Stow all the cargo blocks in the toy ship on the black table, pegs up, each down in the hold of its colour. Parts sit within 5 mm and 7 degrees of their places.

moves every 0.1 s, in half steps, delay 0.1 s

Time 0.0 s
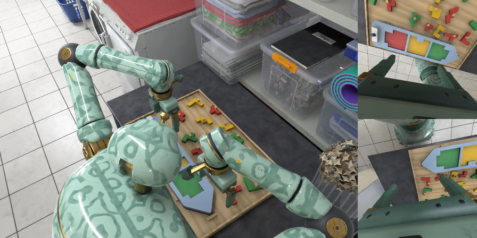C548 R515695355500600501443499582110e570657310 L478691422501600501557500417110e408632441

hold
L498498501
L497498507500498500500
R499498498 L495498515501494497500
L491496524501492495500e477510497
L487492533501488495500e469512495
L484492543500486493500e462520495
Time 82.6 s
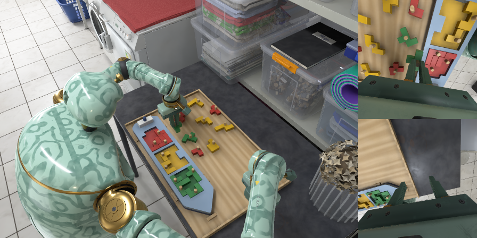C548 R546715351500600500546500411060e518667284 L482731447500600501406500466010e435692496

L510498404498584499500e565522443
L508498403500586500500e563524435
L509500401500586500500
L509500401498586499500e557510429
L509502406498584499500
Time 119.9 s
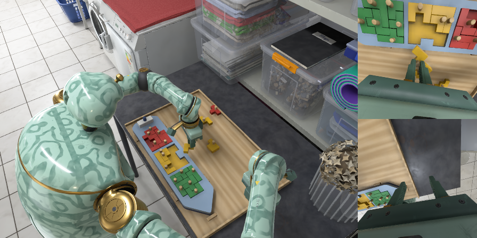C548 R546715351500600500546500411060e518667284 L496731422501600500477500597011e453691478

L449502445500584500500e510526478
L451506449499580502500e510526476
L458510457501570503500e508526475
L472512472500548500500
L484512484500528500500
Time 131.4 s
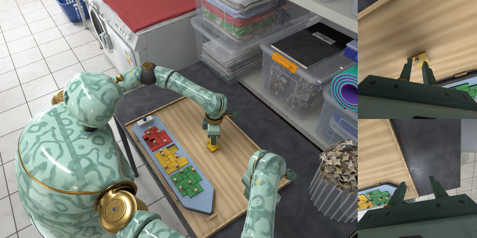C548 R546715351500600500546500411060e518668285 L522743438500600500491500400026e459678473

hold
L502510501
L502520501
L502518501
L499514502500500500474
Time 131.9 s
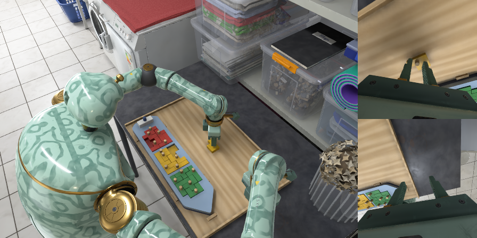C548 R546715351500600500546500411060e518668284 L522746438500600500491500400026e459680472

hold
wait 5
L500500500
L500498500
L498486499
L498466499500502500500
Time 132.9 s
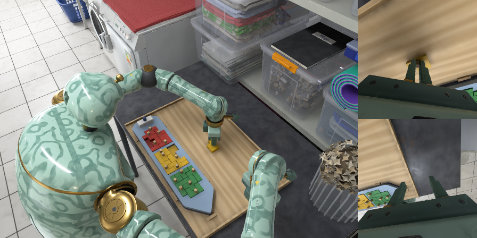C548 R546715351500600500546500411060e518668284 L522746438500600500491500400010e459680472

L492442498500514500500
L485428498500530500500
L473442494500554500500
L464466491500576500500
L458484489500586500500
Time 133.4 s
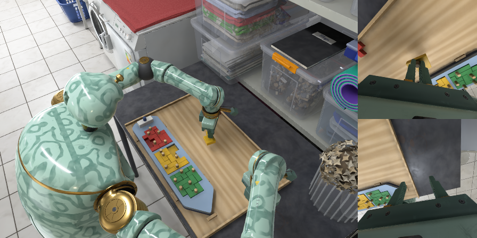C548 R546715351500600500546501411060e518668284 L517732437501600500453501412010e456673477

L455492490499588502500
L455496490501588503500
L455496490502586501500
L455498490500586500500
L455500490500588500500
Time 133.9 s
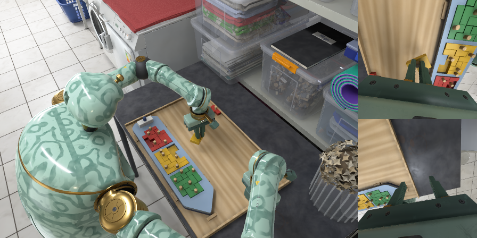C548 R546715351500600500546501411060e518668284 L505730434501600500403501475010e451678483

L455500490500586500500e485532514
L457498491500584500500
L458500489500586500500
L456500488500586500500
L455500490500588500500
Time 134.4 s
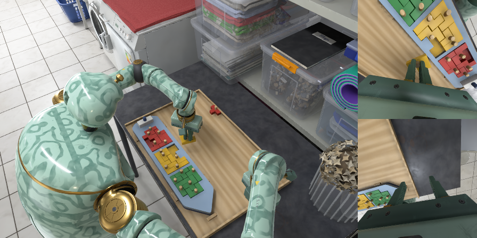C548 R546715351500600500546501411060e518668284 L493731432501600500416501554010e447686487

L455500490502586501500e488530505
L455502490502586501500
L456504488500586500500
L459508490500582500500
L465510493500574500500
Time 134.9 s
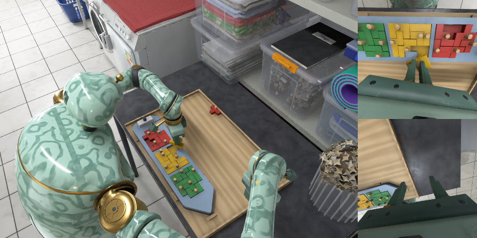C548 R546715351500600500546500411060e518667284 L481732429501600500482500598010e444694488

L475510495499554502500e492532498
L488510497499534502500e496526495
L495506497502516501500e498512496
hold
L498500499500500500500
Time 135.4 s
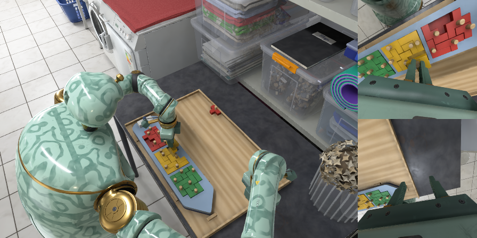C548 R546715351500600500546500411060e518667284 L478734428500600500512500599010e442699487

hold
hold
hold
hold
L497516501
L497532501
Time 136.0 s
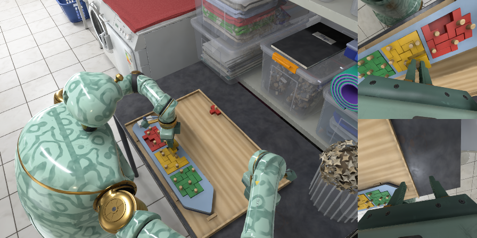C548 R546715351500600500546500411060e518667284 L478736428500600500512500599010e442701487

L497534501
L500528500
L500524500
L500520500
hold
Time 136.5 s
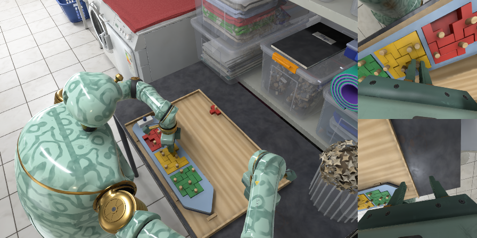C548 R546715351500600500546500411060e518667284 L478743428500600500512500599010e439708486

L500502500
hold
hold
L500500500501498498510
L500500500501498498509
hold
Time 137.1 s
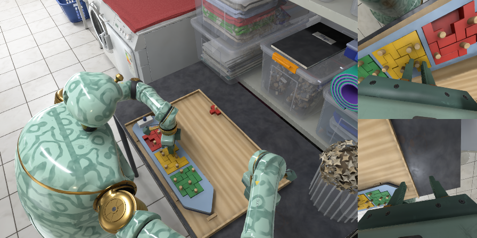C548 R546715351500600500546500411060e518667284 L478744428500600501511499599019e439708486

hold
L497492501
L497478501
L498458511500500500507
L499438530
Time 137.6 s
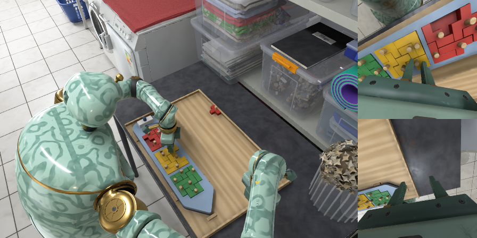C548 R546715351500600500546500411060e518667284 L478739429500600501511499599026e440703488

L499432557500500500517
L498438582
L498446596499502502517
L498450598
L499454597e445454540
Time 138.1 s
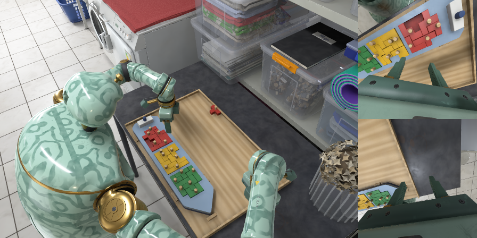C548 R546715351500600500546500411060e518667284 L477723451500600499512501599060e428690500

L499456594e449454533
L498464575e456460523
L499474550e471470513
L500486528
L500496512
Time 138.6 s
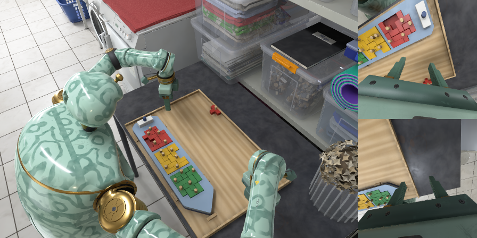C548 R546715351500600500546500411060e518667284 L477714469500600499512501599060e419681506

hold
hold
hold
B503506506
B507517516
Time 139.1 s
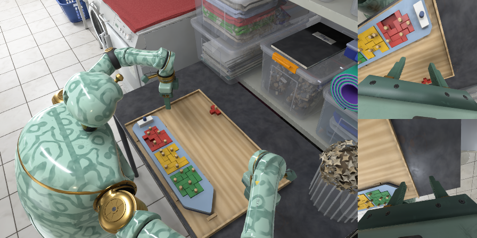C548 R546715352500600501547501412060e518667287 L476714470500600500511500599060e417681507

R499498506500500500500 B511528526
B514535533
B515539536
B515539537
B514534533
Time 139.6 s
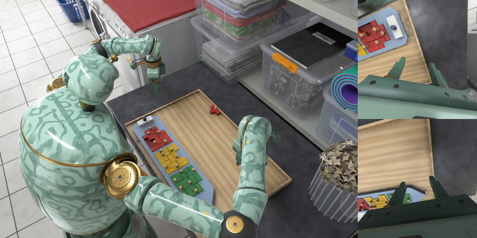C548 R543715391499600501557501418060e523667321 L459715500500600500499500600060e396681528

B511527525
B506516514
hold
hold
R500500497
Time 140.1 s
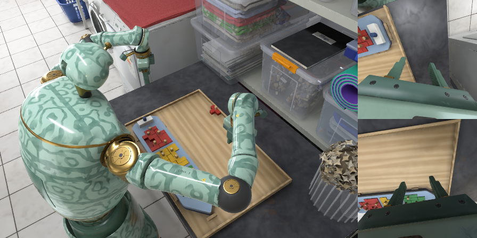C548 R540715406499600501561501421060e523667336 L451714510500600500494500600060e386681536

hold
hold
hold
R498504514
R493508536500504500494
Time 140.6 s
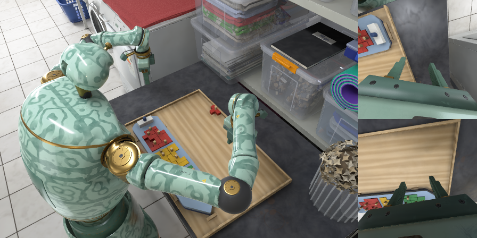C548 R539716408499600501561501421060e524667337 L451714510500600500494500600060e387681536

R491514563500516500500
R488520585500526500492
R485524598500532500500
R483524601501538498493
R484524602501540498500
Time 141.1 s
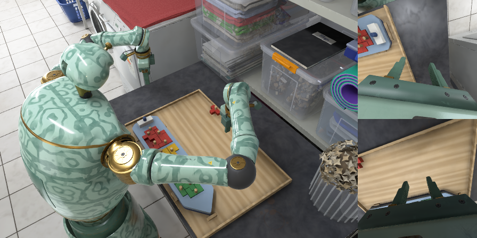C548 R536721431499600500539501408039e530669358 L451714511500600500494500600060e387681536

R487524599501538498493
R486526601501538498500
R484524602501538498494
R485524601501538498500
R486526601501540498500
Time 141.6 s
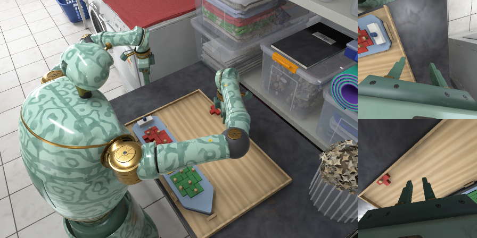C548 R532728458499600500504500400026e529674385 L451714511500600500494500600060e387681536

R485528601501540498500
R487530599501538498500
R486536593501536498500
R488540582501534498500
R492536556501526498500
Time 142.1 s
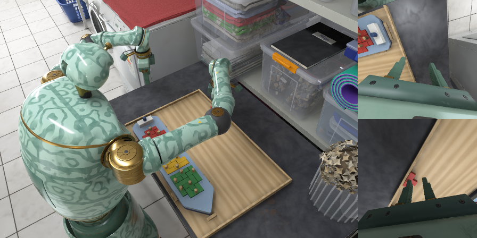C548 R529738484498600500469499405026e517680412 L451714511500600500494500600060e387681536

R497528529501516498500
R501516511503510497500
hold
hold
hold
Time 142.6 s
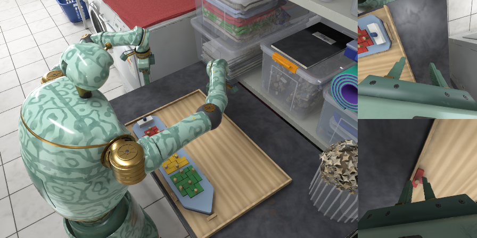C548 R528742488499600501462501408026e514683416 L451714511500600500494500600060e387681536

hold
hold
R500498500
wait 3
R496508502500498500500
R493518502
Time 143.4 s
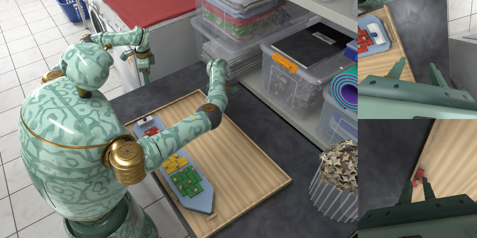C548 R528743488500600501462501407026e513683417 L451714511500600500494500600060e387681536

R494520500
R498514499500500500474
R498508499
hold
hold
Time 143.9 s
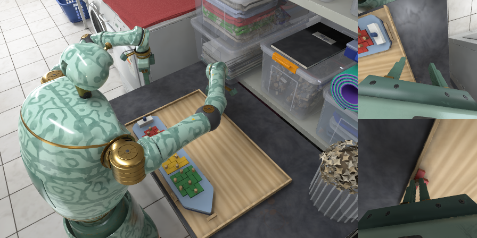C548 R528746488500600501462501407010e513685417 L451714511500600500494500600060e387681536

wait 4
R498498499
R498484499
R497464497500498500500
R487436491500492500500
R474420481500480500500
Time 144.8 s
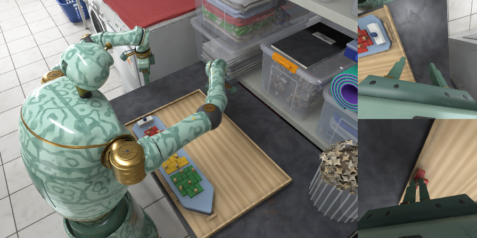C548 R526739488500600501465501406010e515681415 L451714511500600500494500600060e387681536

R452440467499452502500
R433470456499426502500
R428490452499416502500
R426496451499412502500
R425498452499412502500
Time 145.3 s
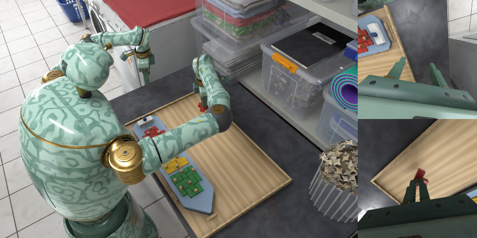C548 R510730477500600501529501404010e522674405 L451714511500600500494500600060e387681536

R425498452499412502500
R426500451499412502500
R428500452499414502500
R427498453499414502500
R426498451499412502500
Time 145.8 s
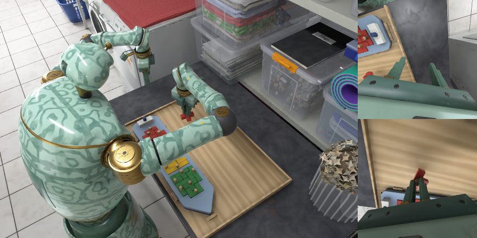C548 R490730464500600501590500456010e524671400 L451714511500600500494500600060e387681536

R426498451500412503500
R426500451500412503500
R427500453500412500500
R427498453500412500500
R428498452499414502500
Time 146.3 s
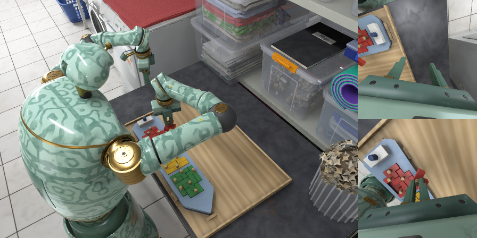C548 R471730452500600501593499537010e523666402 L451714511500600500494500600060e387681536

R426500451499414502500
R430504453500414500500
R436508458500420500500
R452512470499440502500
R473514482499462502500
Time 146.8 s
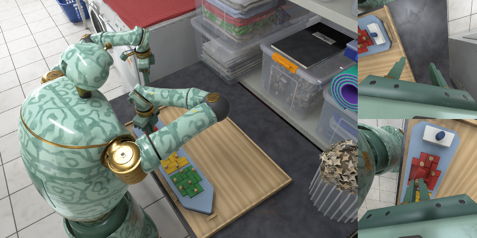C548 R453732441500600501544499590010e518663410 L451714511500600500494500600060e387681536

R488510492500482503500
hold
R498500499500500500500
hold
hold
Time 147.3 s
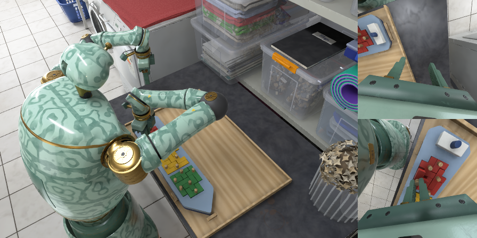C548 R452733440499600501537500593010e517664411 L451714511500600500494500600060e387681536

R503514500500498500500
R504528498500496500500
R501532498
R500528500
R500524500
